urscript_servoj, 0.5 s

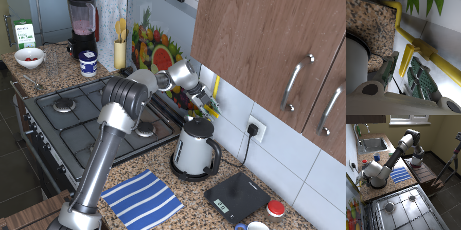R joints -31 39 78 -45 52 156, 993 146 194, 53 -33 -78, 82 -5 57, 33. Camera 82 -618 1088, 52 58 -62, 79 -60 11
servoj([-0.5439, 0.6875, 1.3694, -0.7803, 0.9097, 2.7153])
rq_move(179)

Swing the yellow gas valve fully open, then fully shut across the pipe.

servoj([-0.6042, 0.6019, 1.3720, -0.7367, 1.0118, 2.6758])
rq_move(88)
